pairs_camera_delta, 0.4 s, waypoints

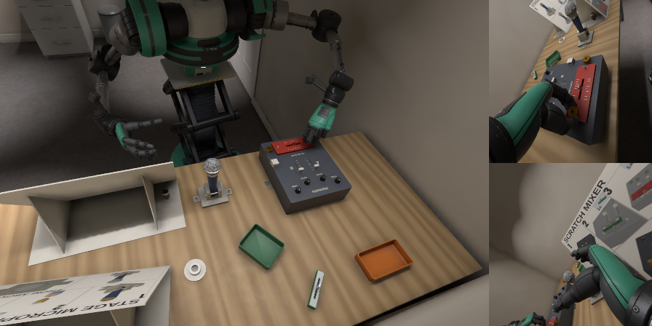R -263 -84 747, 100 -7 -5, 2 76 -65, 96, tips 15 -12 123, 21 106 124, 4 106 125, -13 107 122, -28 104 102. L 244 -93 955, -8 65 76, 54 -61 58, 17, tips 16 -30 124, 24 -62 126, 7 -63 125, -10 -41 57, -21 -40 52. Base. Camera 744, 8 -65 -76

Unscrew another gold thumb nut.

R: position x=+0 y=+0 z=+0 rotation rx=+0.0 ry=+0.0 rz=+0.0 | L: position x=+0 y=+1 z=+0 rotation rx=+2.3 ry=-24.5 rz=-28.1 grip=-14 thumb thumb_x=+1 thumb_y=-14 thumb_z=-5 index index_x=-2 index_y=+11 index_z=-4 middle middle_x=-1 middle_y=+6 middle_z=-3 ring ring_x=+0 ring_y=-1 ring_z=-1 little little_x=+0 little_y=+0 little_z=+0 | base forward=+0 left=+0 turn_left=+0.0
